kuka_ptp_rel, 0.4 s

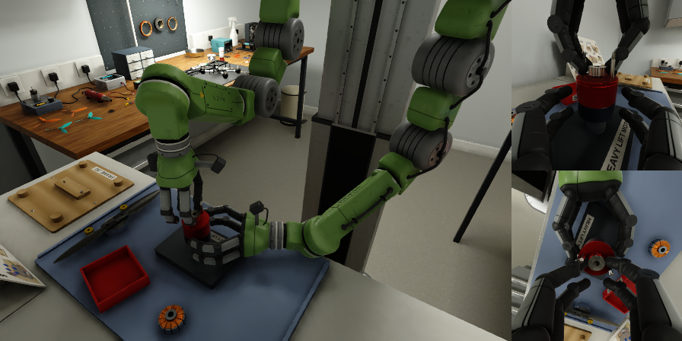R joints -4 -8 45 78 115 154 91, 477 -167 133, -1 0 -100, 88 47 -1, 23, tips 18 -19 147, 18 20 147, -18 17 147, -18 -18 146. L joints -27 2 -10 75 133 -45 -27, 465 -146 75, 51 -86 0, -86 -51 0, 71, tips 19 44 147, 18 -44 147, -18 -44 147, -18 44 147. Torso joints 832. Base. Camera 784 212 549, -69 -46 -56, -56 83 0

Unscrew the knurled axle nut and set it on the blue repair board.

R: PTP_REL {A1 -0.20, A2 -0.16, A3 1.32, A4 -1.78, A5 1.20, A6 -1.39, A7 -7.64}
R: GRIP(5.8)
R: SET_thumb({thumb_x -0.2, thumb_y 6.4, thumb_z -2.3})
R: SET_index({index_x 0.0, index_y -7.3, index_z -2.3})
R: SET_middle({middle_x 0.0, middle_y -8.7, middle_z -2.9})
R: SET_ring({ring_x 0.0, ring_y 8.3, ring_z -2.5})
L: GRIP(72.3)
